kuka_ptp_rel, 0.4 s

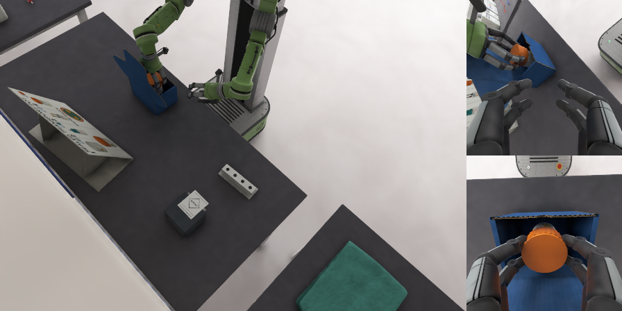R joints -24 17 22 63 134 128 67, 529 0 121, -1 0 -100, -1 100 0, 52, tips 19 -33 146, 18 35 146, -18 35 146, -18 -34 146. L joints 29 -28 66 51 89 -120 -27, 459 195 152, 25 -71 -66, -65 38 -66, 39, tips 19 28 147, 18 -28 146, -18 -27 146, -18 28 146. Torso joints 829. Base. Camera 1060 875 1372, -38 -27 -89, -71 70 9

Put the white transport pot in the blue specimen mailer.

R: PTP_REL {A1 -0.01, A2 1.65, A3 -4.16, A4 -2.04, A5 4.25, A6 -7.17, A7 4.26}
R: GRIP(36.7)
L: PTP_REL {A1 -2.52, A2 1.75, A3 -0.33, A4 2.89, A5 -2.11, A6 -1.82, A7 -8.49}
L: GRIP(39.6)
